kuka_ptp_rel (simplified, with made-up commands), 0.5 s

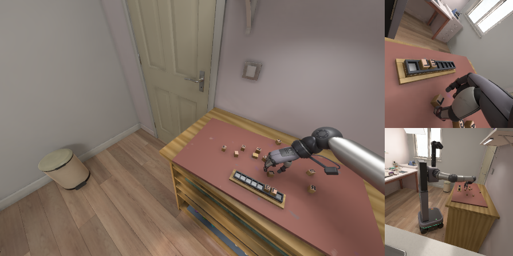R joints 137 77 38 91 -44 -76 -80, 432 -316 906, 0 0 -100, 13 99 0, 24, tips 13 14 104, 13 64 105, 5 37 62, -8 34 55. Torso joints 690. Base. Head 0 40. Camera 135 -3 1373, 76 0 -64, 0 -100 0

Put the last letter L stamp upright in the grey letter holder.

PTP_REL {A1 -0.81, A2 0.37, A3 -0.47, A4 0.36, A5 -0.16, A6 1.65, A7 -0.70}
GRIP(8.6)
SET_thumb({thumb_x 0.1, thumb_y 5.9, thumb_z -0.4})
SET_index({index_x 0.1, index_y -7.1, index_z -0.8})
